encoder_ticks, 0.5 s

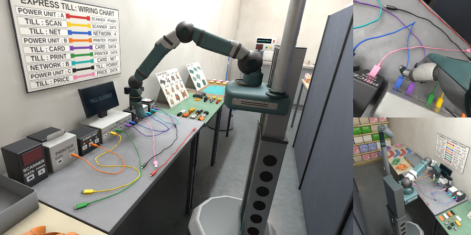R joints -10 63 79 38 -152, 644 72 864, 57 -19 -80, -76 25 -60, 0, tips 54 53 113, 20 45 120, 5 37 70. Torso joints 752. Base. Camera 107 1126 1343, 24 -90 -36, -96 -28 5
1936,2764,2950,2480,317,0,54,53,113,20,45,120,5,37,70,752,0,0,2048

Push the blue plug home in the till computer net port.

1935,2775,2945,2473,317,0,54,53,113,21,45,119,5,37,70,752,0,0,2048
